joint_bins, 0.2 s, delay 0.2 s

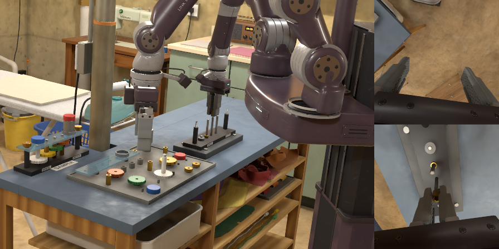R joints 79 44 29 86 -1 21 50, 138 -582 126, -1 1 -100, 79 -62 -1, 14. L joints 1 28 11 106 0 34 -1, 444 192 275, 0 0 -100, 0 100 0, 94. Torso joints 890. Base. Camera 551 1513 712, -15 -95 -29, -99 13 8

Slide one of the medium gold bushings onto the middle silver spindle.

128 130 128 126 128 127 128 1 128 128 128 128 128 128 128 255 128 128 128 128
